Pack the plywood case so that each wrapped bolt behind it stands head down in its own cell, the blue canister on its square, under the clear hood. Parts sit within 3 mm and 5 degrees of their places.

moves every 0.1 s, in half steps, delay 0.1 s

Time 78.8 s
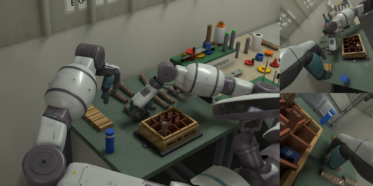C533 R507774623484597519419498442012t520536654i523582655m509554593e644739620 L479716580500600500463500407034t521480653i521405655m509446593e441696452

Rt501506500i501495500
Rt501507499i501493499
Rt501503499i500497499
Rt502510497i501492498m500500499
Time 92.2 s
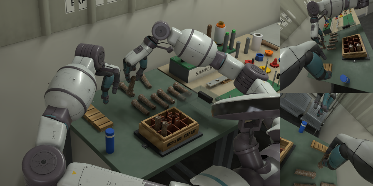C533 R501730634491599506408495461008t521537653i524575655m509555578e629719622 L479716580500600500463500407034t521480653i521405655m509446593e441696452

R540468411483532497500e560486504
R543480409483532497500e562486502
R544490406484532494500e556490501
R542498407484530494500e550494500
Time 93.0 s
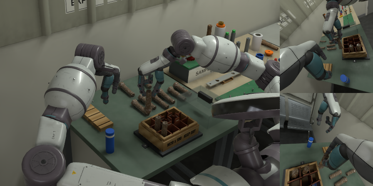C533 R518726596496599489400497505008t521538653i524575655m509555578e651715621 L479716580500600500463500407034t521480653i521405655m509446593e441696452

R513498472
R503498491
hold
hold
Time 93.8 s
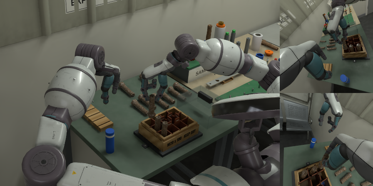C533 R519728594496599486400498509008t521538653i524575655m509555578e652716621 L479716580500600500463500407034t521480653i521405655m509446593e441696452

R500540500t504518495
R502538499
R501524494
R500514493
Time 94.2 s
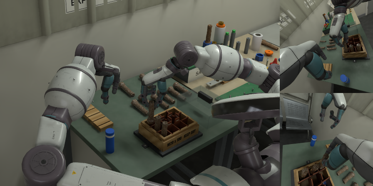C533 R520736593496599486400498509008t522537653i524575655m509555578e654720621 L479716580500600500463500407034t521480653i521405655m509446593e441696452

R498512497
R499520503e504504499
R501526509493500500500e513510498
R503528515487500502500
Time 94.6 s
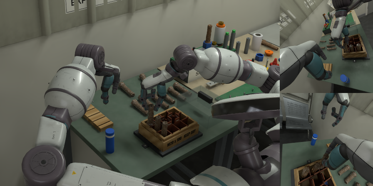C533 R519740593497599485400498509008t522537653i524575655m509555578e655721621 L479716580500600500463500407034t521480653i521405655m509446593e441696452

R501530516482500502500
R502532513482500502500
R501532512484500501500
R502530513485502503500
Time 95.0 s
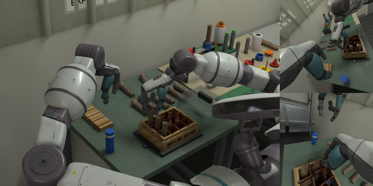C533 R520747596495596473400498509008t522537653i524575655m509555578e658727620 L479716580500600500463500407034t521480653i521405655m509446593e441696452

R501520509489500502500
R501512504496500501500
hold
hold
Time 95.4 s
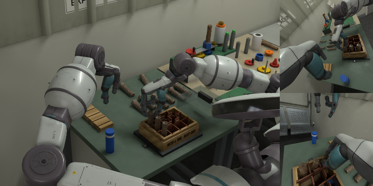C533 R520750597494595468401497510008t522537653i524575655m509555578e659730620 L479716580500600500463500407034t521480653i521405655m509446593e441696452

hold
hold
R502500499t502514496i502487496
R502502499t501505499i501496499
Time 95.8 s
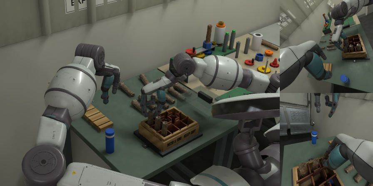C533 R520750597494595468401497510008t522537653i524576655m509555578e659730620 L479716580500600500463500407034t521480653i521405655m509446593e441696452

Rt500499500i500501500
R500494500
R500468500t500499500
R499442503502498499500i500501500e489470505
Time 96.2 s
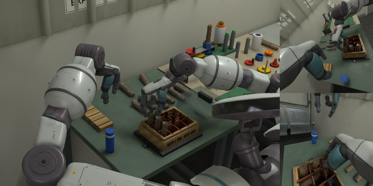C533 R520748597494595468401497510011t521535653i524577655m509555578e659729620 L479716580500600500463500407034t521480653i521405655m509446593e441696452

R497432514508492502500t500498500i499503500e484464506
R494444528514482503500t500494500i499508500m500499503
R494470542518476505500t500492500i499510500m500499505
R493494548521472506500m500499511
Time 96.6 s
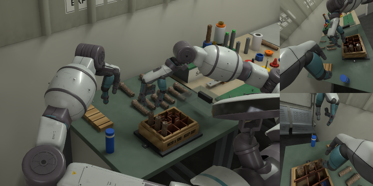C533 R519737602495597476400495499020t521530653i523585655m509554581e655724621 L479716580500600500463500407034t521480653i521405655m509446593e441696452

R494506549523470506500t500498500m500499509
R496506548523470506500m500500508
R496506548523472506500m500500503
R496508548523472506500m500501502
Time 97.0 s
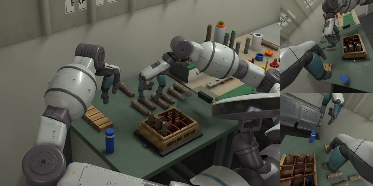C533 R518738613494599491403492476023t521528653i522588655m509554592e651725621 L479716580500600500463500407034t521480653i521405655m509446593e441696452

R496508548523472506500
R495508551522470505500e488500501
R495510551522470505500m500500501e484498501
R496514548523472506500e488502501
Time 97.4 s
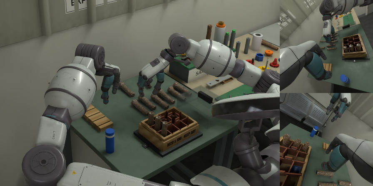C533 R517740624490599505411494455024t521528653i522588655m509554592e648726621 L479716580500600500463500407034t521480653i521405655m509446593e441696452

R496530548523472506500e490512499
R497548545521474506500e494520499
R499576532514482503500e501532497
R500592514508492502500e511538495
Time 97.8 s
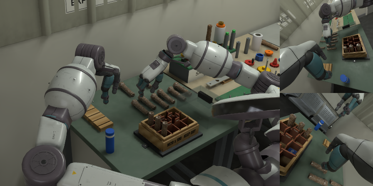C533 R516750634484597516421498439023t521528653i522588655m509554593e647730621 L479716580500600500463500407034t521480653i521405655m509446593e441696452

R501584504e513536494
R500562500e511526495
R502532499500500500500
hold
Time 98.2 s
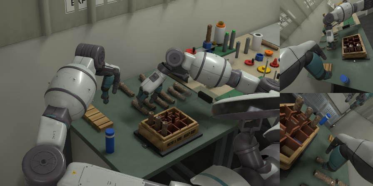C533 R516764634484597518421498438023t521528653i522588655m509554593e649736620 L479716580500600500463500407034t521480653i521405655m509446593e441696452

R500498500
hold
R498504501t500502500i500497500
R498524501t500505500i500494500
R498544501
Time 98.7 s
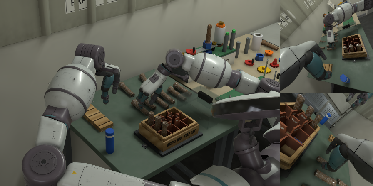C533 R516764634484597518421498438021t521529653i523587655m509554593e649736620 L479716580500600500463500407034t521480653i521405655m509446593e441696452

R499554503t500504500i501494500
R499548503t500504500i501494500
R500528500i501494500
Rt500504500i501494500
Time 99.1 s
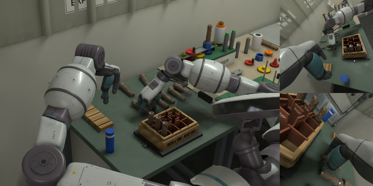C533 R516774635484597518421498438013t521534653i523579655m509554593e650741619 L479716580500600500463500407034t521480653i521405655m509446593e441696452

Rt500504500i501494500
Rt500499500i501493500
R501506502t500506498i501492497m500500499
Rt501514496i502486495m500500496
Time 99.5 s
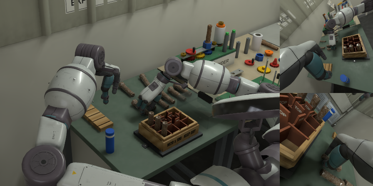C533 R516774634483597518421498438010t521535653i523576656m509554593e650741619 L479716580500600500463500407034t521480653i521405655m509446593e441696452

Rt502521494i503482493
Rt502519495m500500496
Ri503481493m500500496
Rm500500496
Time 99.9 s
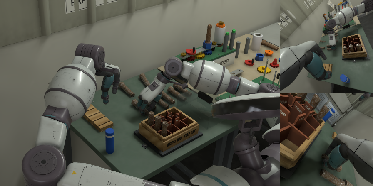C533 R516774634483597517421498438007t522538653i524576655m509554588e650741619 L479716580500600500463500407034t521480653i521405655m509446593e441696452

Rm500500496
hold
R501500502m500500496
R501476502e502484503
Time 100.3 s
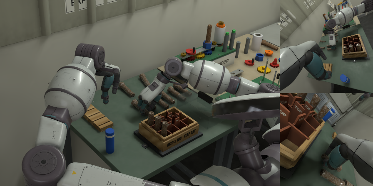C533 R516774634484597518421498438007t521538653i524575655m509554584e650741619 L479716580500600500463500407034t521480653i521405655m509446593e441696452

R501448502m500500496e497472507
R500422500t502516496i503483495m500501497e493464507
R499412498t502518495i503481494e487464506
R500410500500502500500m500501499e489462505
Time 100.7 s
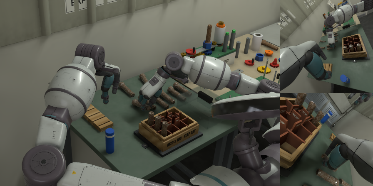C533 R516763635484597518421498438008t521537653i524575655m509555579e648734620 L479716580500600500463500407034t521480653i521405655m509446593e441696452

R500414500e489462505
R500410500497508499500e489462505
R498404501493516497500e486456504
R499396498489522498500e486450504
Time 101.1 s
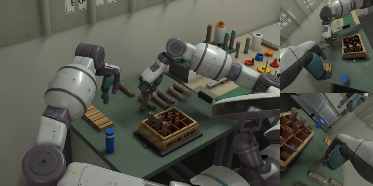C533 R516745635485597517419497442008t521537653i524575655m509556578e646726621 L479716580500600500463500407034t521480653i521405655m509446593e441696452

R503398491486526497500e492450503
R517420467485530496500e513462501
R531448441485530496500e538476499
R542478422485530496500e555490497
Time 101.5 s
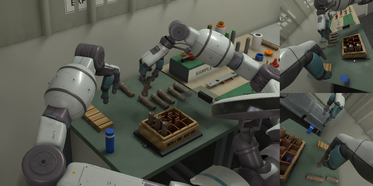C533 R518727630491599509409495459008t521537653i524575655m509556578e648718622 L479716580500600500463500407034t521480653i521405655m509446593e441696452

R547492411485528496500e559494495
R547500409486526497500e562496492
R547500409486526497500e559496492
R547500409485528496500e552496492
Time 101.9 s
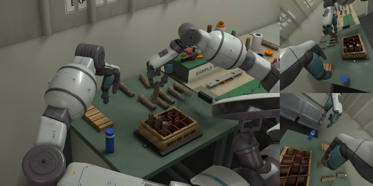C533 R528725611494600501402495479008t521537653i524575655m509556578e661717620 L479716580500600500463500407034t521480653i521405655m509446593e441696452

R548500406483528497500e551492490
R547500409483526497500e548490490
R548500413485524496500e539492491
R538500427488520496500e529492493
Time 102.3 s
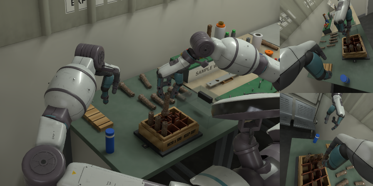C533 R538726592496600491400496500008t521537653i524575655m509556578e670715618 L479716580500600500463500407034t521480653i521405655m509446593e441696452

R527500446491516497500e523490495
R514500474
R504498492
hold
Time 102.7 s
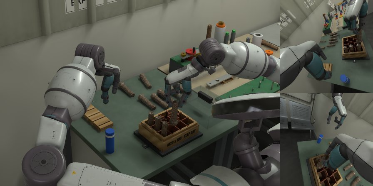C533 R543726582497599487400498509008t521537653i524575655m509556578e673714617 L479716580500600500463500407034t521480653i521405655m509446593e441696452

hold
R500500500502500499500
R500500500504500499500
R500502500509500499500
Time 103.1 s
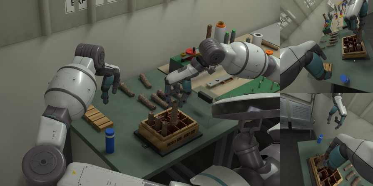C533 R543726582497599487400498509008t521537653i524575655m509556578e673714617 L479716580500600500463500407034t521480653i521405655m509446593e441696452

R500502500509502499500
R500502500509502499500
R500502500506500498500t503519495i503482494
R500516500
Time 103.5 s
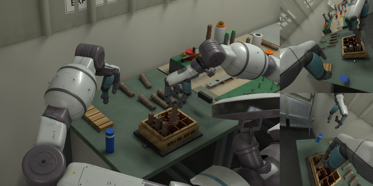C533 R543727582498600493401498510008t521537653i524575655m509556578e672713618 L479716580500600500463500407034t521480653i521405655m509446593e441696452

R500530500
R499538503
R498534504
R499524498
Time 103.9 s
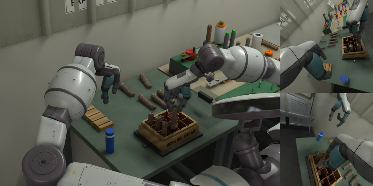C533 R542733583498600494400499510008t521537653i524575655m509556578e673716617 L479716580500600500463500407034t521480653i521405655m509446593e441696452

R498512494
R499512496
R501520502
R501526509494500502500
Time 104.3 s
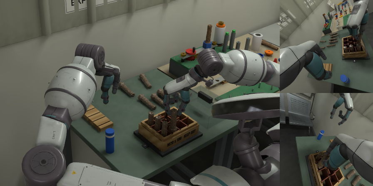C533 R542737582498600494400499510008t521537653i524575655m509556578e674718617 L479716580500600500463500407034t521480653i521405655m509446593e441696452

R500528514487500502500
R501530516484500501500
R500530514484500501500e524514493
R501532512485500503500
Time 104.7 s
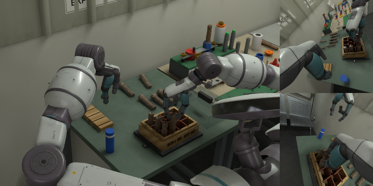C533 R542744585497599485400499510008t521537653i524575655m509556578e678722616 L479716580500600500463500407034t521480653i521405655m509446593e441696452

R501528512485500503500
R503522508489500502500
R501510504
R500504500
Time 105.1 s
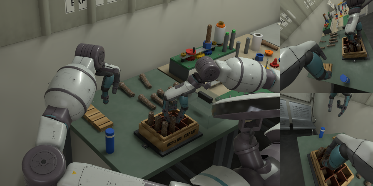C533 R542749586496597476400498510008t521537653i524575655m509556578e681725615 L479716580500600500463500407034t521480653i521405655m509446593e441696452

hold
hold
hold
R500500500t503514496i502486496
Rt501505499i501495499
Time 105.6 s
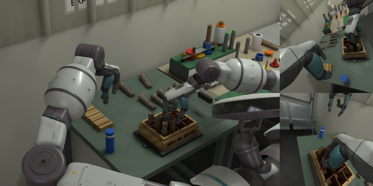C533 R542750586496597477401498510008t521537653i524575655m509556578e681725615 L479716580500600500463500407034t521480653i521405655m509446593e441696452

R502500499t500499500i500500499
R502494499i500500499
R500466500i500501500
R496438505t500499500
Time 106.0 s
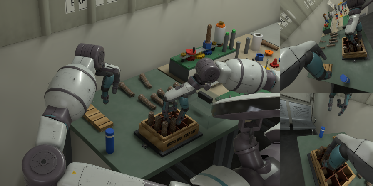C533 R543749586496597477401498510011t521535653i524577655m509556578e680724615 L479716580500600500463500407034t521480653i521405655m509446593e441696452

R486434526504494499500t500497500i500503500
R472448552507488500500t500494500i499507500m500498503
R459476575511484502500t500492500i498510500m500499505e457492514
R451500590514480503500i499508500m500500507e454500514
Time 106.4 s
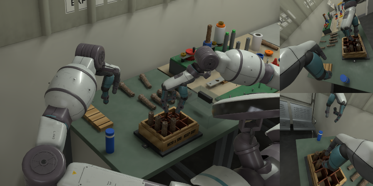C533 R539737593496598480400497504017t521531653i523582655m509554580e673721617 L479716580500600500463500407034t521480653i521405655m509446593e441696452

R450512595515478504500t500498500m500500508e448508513
R450510595515480504500m499500508e447510511
R452512594517480503500m499500506e444508510
R452512594517480503500e439508509
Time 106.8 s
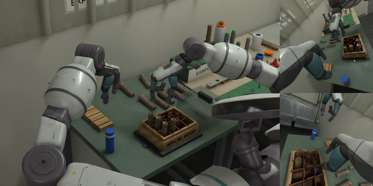C533 R528738614496599489401495488024t521527653i522588655m509554590e661723620 L479716580500600500463500407034t521480653i521405655m509446593e441696452

R449514594517480503500m500500502e438508508
R449516594518480505500e437506506
R451522592518478505500e436506504
R454528593518478505500e435508503
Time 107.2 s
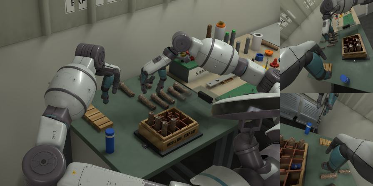C533 R518742634494600499404494472024t521527653i522588655m508554593e647725621 L479716580500600500463500407034t521480653i521405655m509446593e441696452

R453532591517480503500e431508500
R454538590517480503500e430508499
R453538589518480505500e426506496
R453540589518480505500e419504494
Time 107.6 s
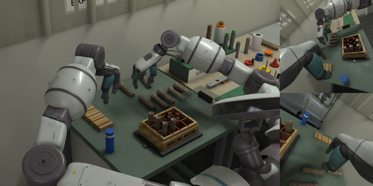C533 R508749653491599508410495457024t521527653i522588655m508554593e632726621 L479716580500600500463500407034t521480653i521405655m509446593e441696452

R455542588517480503500e417502488
R459548580517482503500e422500487
R473552557512488504500
R485550529508494502500
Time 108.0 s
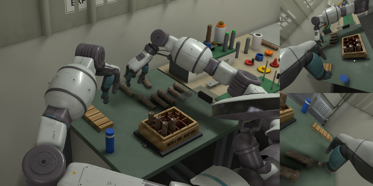C533 R499758671485598517417497444024t521527653i522588655m508554593e616727619 L479716580500600500463500407034t521480653i521405655m509446593e441696452

R496532512
hold
hold
hold
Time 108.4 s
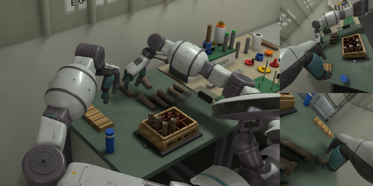C533 R498764674485597519418498443024t521527653i522588655m508554593e615729619 L479716580500600500463500407034t521480653i521405655m509446593e441696452

R498524501t500503500i500497500
R498548501t500506500i500493500
R498558501
R498548501t501505500i501493500
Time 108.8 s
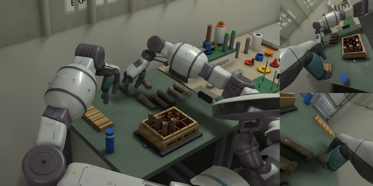C533 R498770674485597519418498443018t521531653i523584655m508554593e615733618 L479716580500600500463500407034t521480653i521405655m509446593e441696452

R500528500t500504500i501493500
Rt500504500i501493500
R500506500t500505500i500498500
Rt500502500i500499499
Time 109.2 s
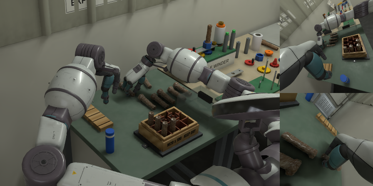C533 R498774673484597519418498443010t521536654i523578656m508554593e615735618 L479715580500600500463500407034t521480653i521405655m509446593e441696452

Rt501507498i502490497m500500499
Rt502513496i503483495m500500496
Rt502518494i503478493
Ri503480494m500500496
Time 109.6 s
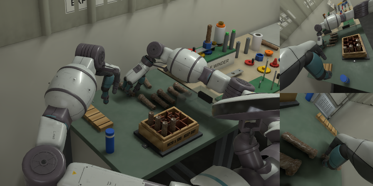C533 R498774674485597519418498443008t521537653i524576655m508554590e615735618 L479716580500600500463500407034t521480653i521405655m509446593e441696452

Rt502519495m500500496
Rm500500496
Rm500500496
hold
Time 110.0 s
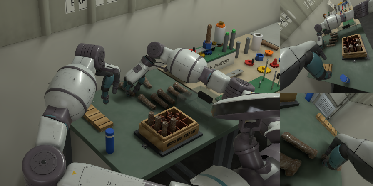C533 R498774673484597519418498443008t521537653i524575655m508554585e615735618 L479716580500600500463500407034t521480653i521405655m509446593e441696452

R501500502m500500496
R501476502
R501446502m500500496e498466504
R500418500t502517495i503483494m500501497e496452505
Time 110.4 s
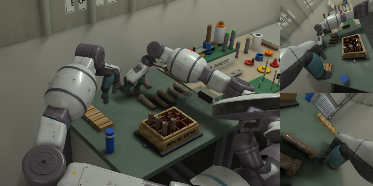C533 R498772674485597519418498443008t521537653i524575655m509555581e614732618 L479716580500600500463500407034t521480653i521405655m509446593e441696452

R501410497t502519494i503482493e493450504
R501408494
R503412491500502500500i503482494
R515420468496508498500
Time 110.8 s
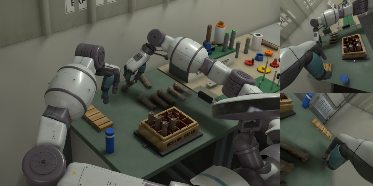C533 R498753673485597519418498443008t521537653i524575655m509556579e614723619 L479716580500600500463500407034t521480653i521405655m509446593e441696452

R527430443492516498500
R536438424489520498500e577490514
R539442417487520499500e577488511
R539444414486520497500e572488507
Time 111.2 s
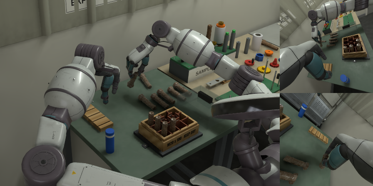C533 R504740661489598515412497453008t521537653i524575655m509556578e628720621 L479716580500600500463500407034t521480653i521405655m509446593e441696452

R539446414486522497500e570490504
R540450411486522497500e564488503
R541454410486522497500e565488500
R544464406484522498500e562488500
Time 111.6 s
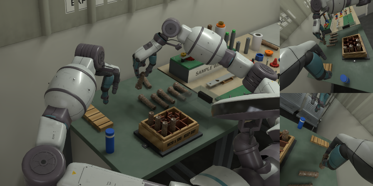C533 R512729642493599508405495468008t521537653i524575655m509556578e641717622 L479716580500600500463500407034t521480653i521405655m509446593e441696452

R545476405484522498500e561492498
R546488403485522496500e560496496
R546496403485522496500e559498495
R546500403486522497500t504519495e560498494
